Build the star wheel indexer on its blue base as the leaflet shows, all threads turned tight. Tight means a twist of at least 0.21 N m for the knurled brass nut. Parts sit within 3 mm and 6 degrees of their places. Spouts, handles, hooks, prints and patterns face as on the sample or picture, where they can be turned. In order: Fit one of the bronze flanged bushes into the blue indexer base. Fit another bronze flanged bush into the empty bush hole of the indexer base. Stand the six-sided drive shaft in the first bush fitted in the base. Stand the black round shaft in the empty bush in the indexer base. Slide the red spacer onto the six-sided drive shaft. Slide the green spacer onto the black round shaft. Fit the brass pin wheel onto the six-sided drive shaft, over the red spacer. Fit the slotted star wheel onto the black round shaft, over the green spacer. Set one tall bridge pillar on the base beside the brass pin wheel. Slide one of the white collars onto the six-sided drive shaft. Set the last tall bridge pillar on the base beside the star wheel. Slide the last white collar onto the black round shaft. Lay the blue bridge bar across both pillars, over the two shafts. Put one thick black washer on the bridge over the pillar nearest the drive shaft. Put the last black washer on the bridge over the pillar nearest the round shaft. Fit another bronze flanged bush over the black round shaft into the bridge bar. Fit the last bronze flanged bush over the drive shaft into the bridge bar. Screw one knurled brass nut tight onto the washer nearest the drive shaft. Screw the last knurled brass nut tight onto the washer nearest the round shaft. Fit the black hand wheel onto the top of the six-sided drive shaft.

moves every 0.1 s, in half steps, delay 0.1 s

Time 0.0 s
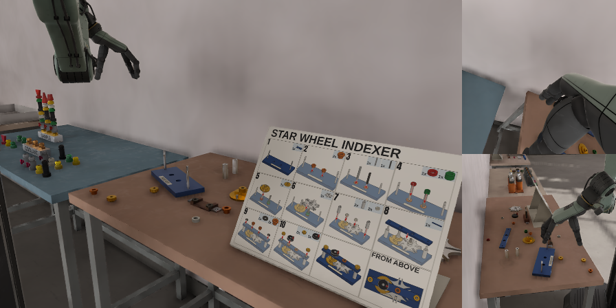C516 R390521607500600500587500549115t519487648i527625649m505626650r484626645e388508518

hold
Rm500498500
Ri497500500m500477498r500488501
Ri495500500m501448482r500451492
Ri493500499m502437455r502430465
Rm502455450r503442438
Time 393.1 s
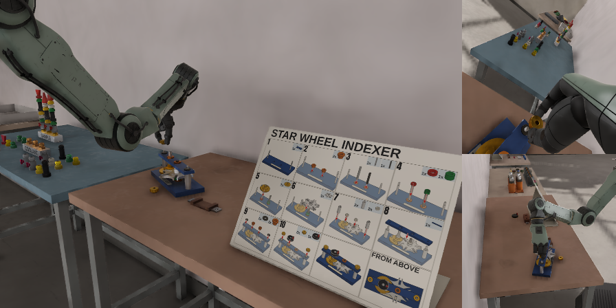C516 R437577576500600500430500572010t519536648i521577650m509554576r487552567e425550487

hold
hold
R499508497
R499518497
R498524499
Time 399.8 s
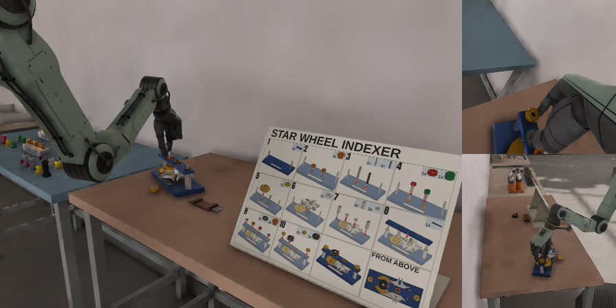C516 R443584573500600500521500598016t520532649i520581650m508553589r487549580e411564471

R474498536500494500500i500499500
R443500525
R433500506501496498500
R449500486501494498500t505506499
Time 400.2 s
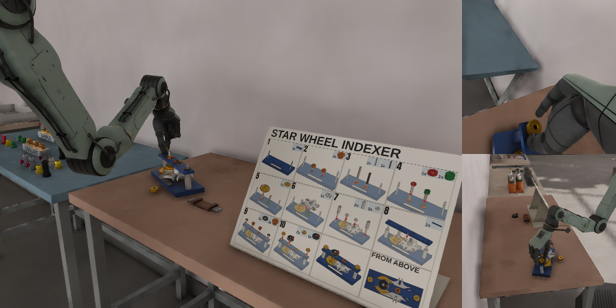C516 R436584578500600500518501598021t516526649i520581650m508553589r487549580e410563474

R482500469500496500500
R526500467499496502500t500501500
R559500476499496502500
R566500498500496500500
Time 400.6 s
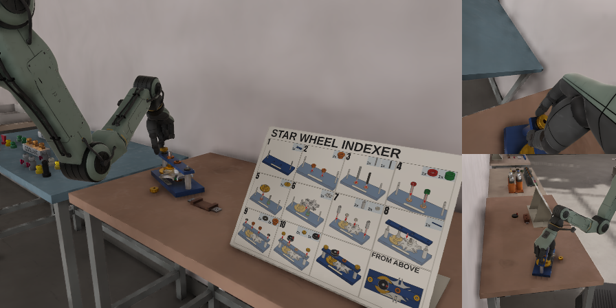C516 R435584573500600500514500599018t520532649i521585651m508553589r487549580e408566470

R556502513500496500500i500492498
R516500527500496500500
R474498533500496500500i500499500
R441500521500496500500
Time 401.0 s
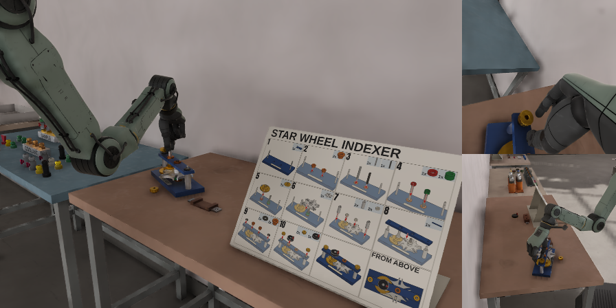C516 R442584576500600500511500599015t519532649i521580650m508553589r487549580e413563473

R431500500501496498500
R450500481500496500500t506506500
R485500468500496500500t503504499
R530500469502494501500
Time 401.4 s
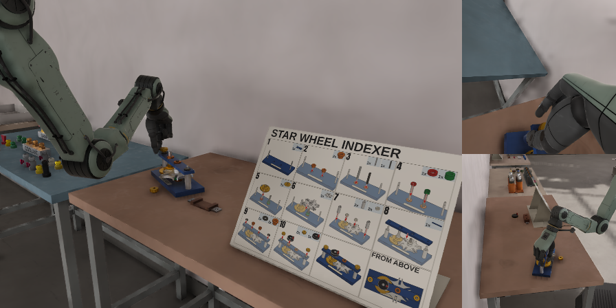C516 R431584575500600500508500600016t519532649i521580650m508553589r487549580e408564473

R561500480499494502500
R567500504499496502500t499499500
R557502519498498499500i499492498
R513500528500496500500
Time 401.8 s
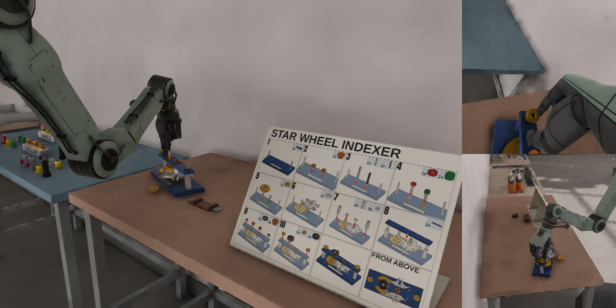C516 R442585574500600500504500600016t520532648i520582651m508553589r487549580e413564472

R469498530500496500500
R438498514501496498500i500501500
R431498495501496498500
R452500478500494500500t506506500
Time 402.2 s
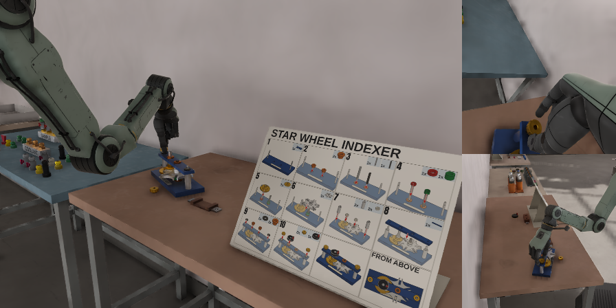C516 R435584577500600500501500600021t516527649i520580650m508553589r487549580e412562475

R490500467
R533500472500496500500t501501500
R562500486501494503500
R565502507
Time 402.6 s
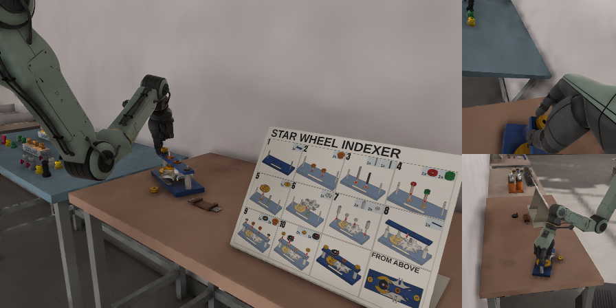C516 R435584572500600500496500600017t520532649i521585650m508553589r487549580e411565471

R554502524498498499500i499492499
R509500530498496499500
R468498527500496500500i500499500
R438500510501496498500
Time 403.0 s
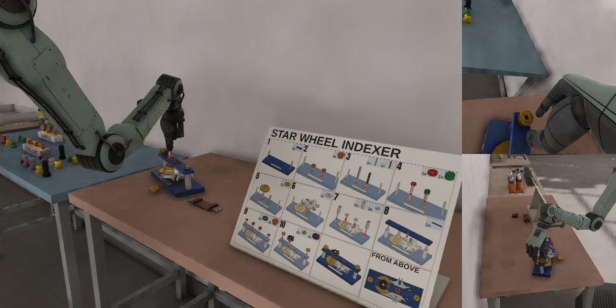C516 R442584577499600499493501600015t520532649i520580650m508553589r487549580e416561476

R433498489501494498500
R453500474
R490500467500496500500
R534502474499494502500
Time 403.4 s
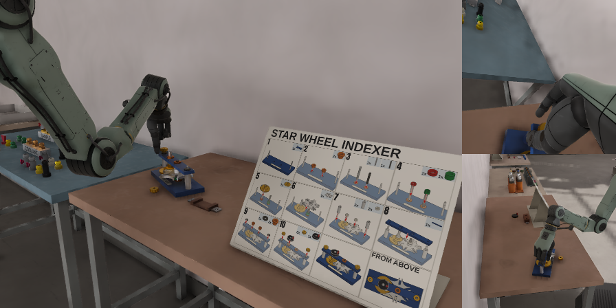C516 R431584574501600500490500600016t520531649i520580650m508553589r487549580e411564473

R563500491
R565500514499496502500
R556502525500496500500i500493499
R528500519i500495499
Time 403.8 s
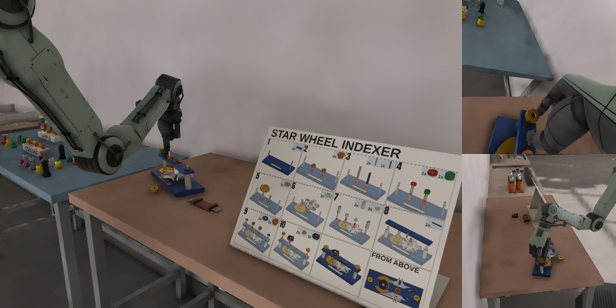C516 R443584574500600500486500599017t520532649i520582650m508553589r487549580e416562474

R507498507i500499500
hold
hold
R479502510500498500500
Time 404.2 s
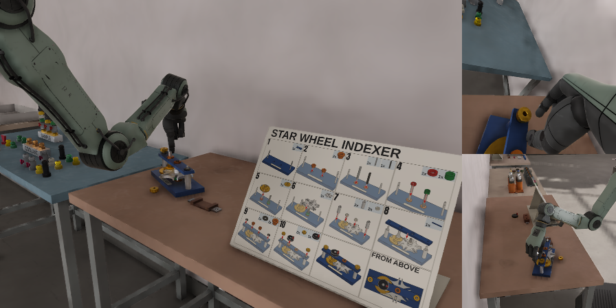C516 R445584576500600500485500599016t520532649i520581650m508553589r487549580e418560476

R455504518500496500500
R437502504500496500500
R434500483500496500500
R455500470500494500500
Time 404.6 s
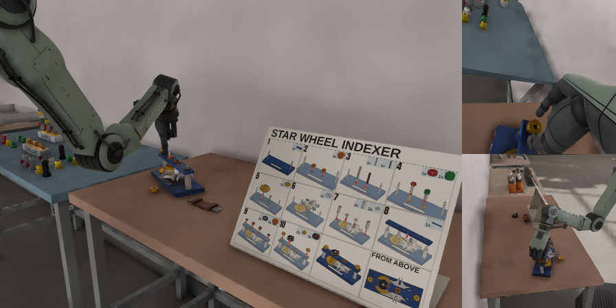C516 R435585577500600500483500599021t516527649i520581650m508553589r487549580e415561476

R494500465t502504500
R539500478499496502500t500501500
R564502497499494502500
R563500520500496500500
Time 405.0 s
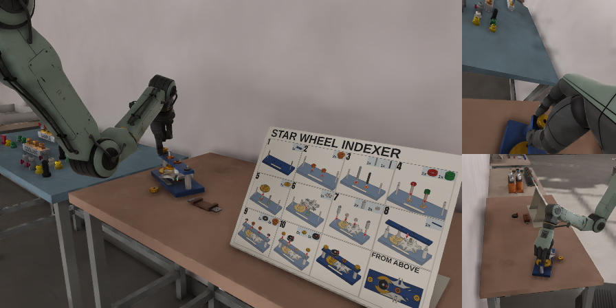C516 R436585572500600500479500598017t520532649i521585651m508553589r487549580e413564472

R548500532500496500500
R503498531500496500500i500495499
R462498521500496500500i500499500
R438500500501496498500
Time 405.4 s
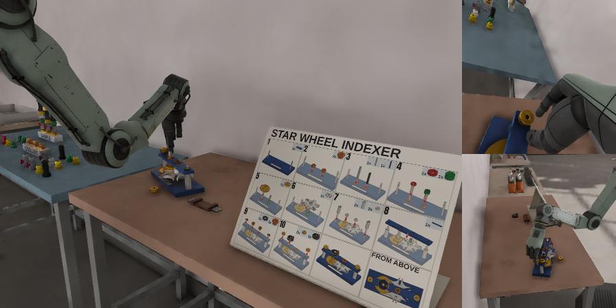C516 R442585578499600499476500597015t520532649i520581650m508553589r487549580e419559478

R435498479501496498500
R458500465500496500500
R497500465500496500500t503504500
R539502480499496502500t501501500
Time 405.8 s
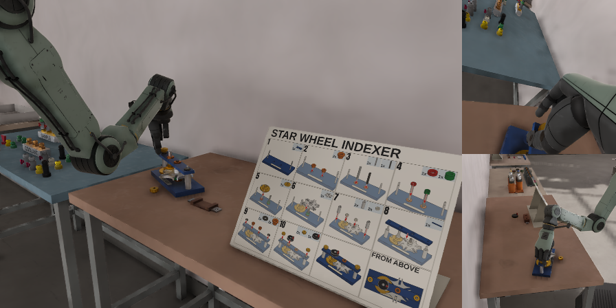C516 R432584572501600500472500596016t519532649i520581650m508553589r487549580e413563473

R565502502499494502500
R560500525
R545502537500496500500i499492499
R501500532500496500500i500495499
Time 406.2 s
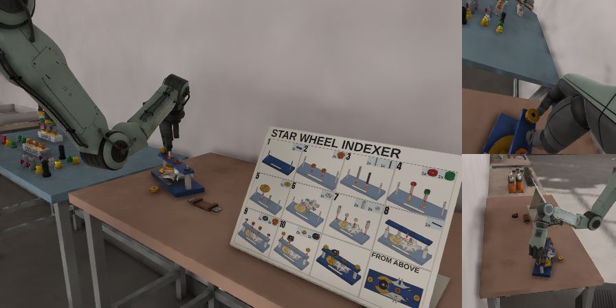C516 R443585576500600500468500595016t520532649i520581650m508553589r487549580e420558478

R460498517501496498500i500499500
R438498493501496498500
R438498471500496500500
R462500463500496500500
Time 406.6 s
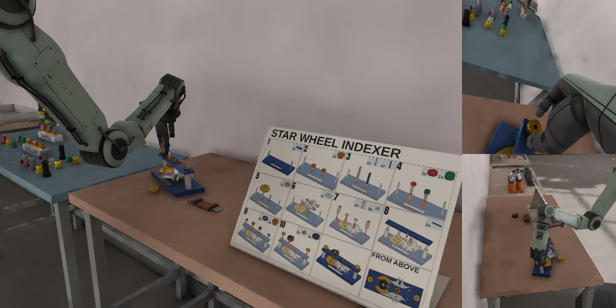C516 R435585577500600500466500594020t517527649i520581650m508553589r487549580e417559478

R499500466500496500500
R539500485499494502500
R564500509499494502500
R558500531500496500500
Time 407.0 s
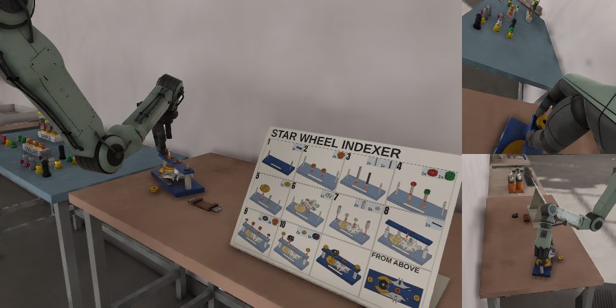C516 R438584573500600500461500592019t520532649i521587651m508553589r487549580e418560476

R541502539500498500500
R497500529500496500500i500495499
R458498513500496500500i500499500
R437498487501496498500
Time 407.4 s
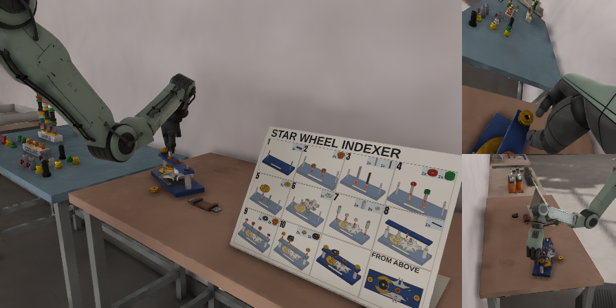C516 R441585579499600500459500591015t520532649i520580650m508553589r487549580e422556481

R441500466501496498500i500501500
R466500461500494500500
R505500467
R541500489499496502500
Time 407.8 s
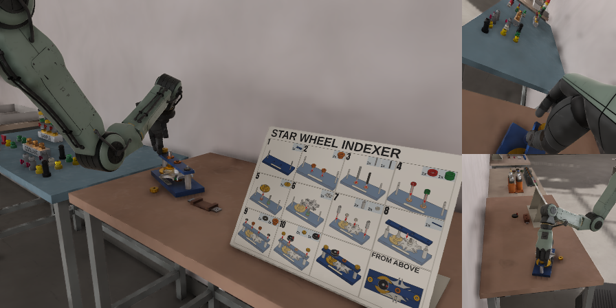C516 R432584572501600500455500590016t520531649i520581650m508553589r487549580e416561476

R563500513499496502500
R556500535500494500500
R539502543500496500500i500493499
R493500532500496500500i500495499
